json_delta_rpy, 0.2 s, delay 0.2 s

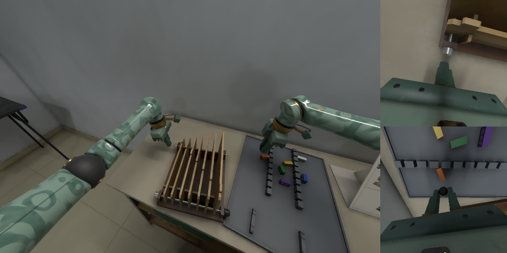R 542 -322 863, 3 12 -99, -98 22 0, 21. L 600 106 824, -5 -24 -97, -97 23 0, 0. Base. Head 0 42. Camera 174 0 1320, 74 0 -67, 0 -100 0

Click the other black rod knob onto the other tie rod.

{"right": {"position": {"x": -6.8, "y": 32.7, "z": -10.6}, "rotation": {"roll": 11.7, "pitch": -2.5, "yaw": -0.3}, "grip": 0.00}}
